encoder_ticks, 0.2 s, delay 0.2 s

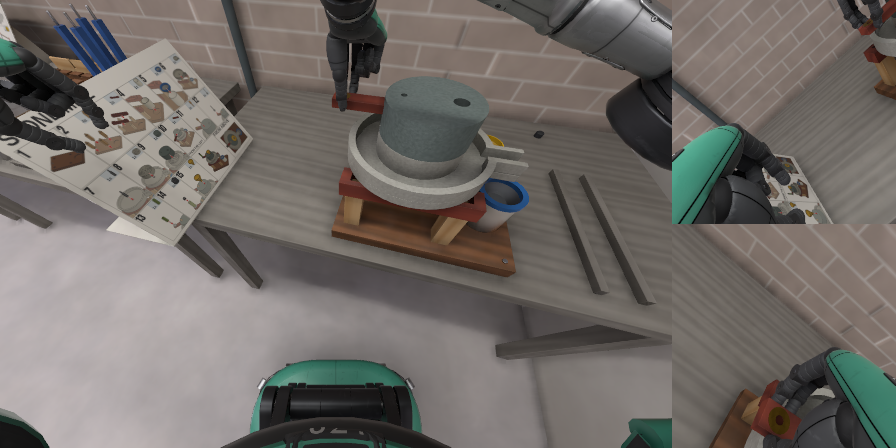R joints 110 20 -79 90 60 -99 78, 591 -16 267, -2 -1 -100, 97 -25 -1, 22, tips 14 26 124, 23 63 126, 6 63 125, -10 43 56, -22 42 51. L joints 16 58 36 129 83 -87 1, 448 329 292, 24 -11 -97, -88 41 -26, 13, tips 15 -27 124, 15 -68 125, 7 -43 74, -10 -40 66, -22 -39 59. Torso joints 159. Base. Head 0 42. Camera 183 0 466, 56 0 -83, 0 -100 0
3301,2281,1151,3077,2727,925,2940,22,14,26,124,23,63,126,6,63,125,-10,43,56,-22,42,51,2233,2712,2461,3518,2991,1064,2060,13,15,-27,124,15,-68,125,7,-43,74,-10,-40,66,-22,-39,59,159,0,0,2048,2047,2527

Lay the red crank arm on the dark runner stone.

3299,2292,1154,3086,2728,924,2937,8,15,47,118,22,54,123,5,53,120,-10,43,55,-21,41,51,2233,2713,2461,3519,2991,1064,2061,14,15,-27,124,15,-67,126,7,-43,74,-10,-40,66,-21,-39,59,159,0,0,2048,2049,2527
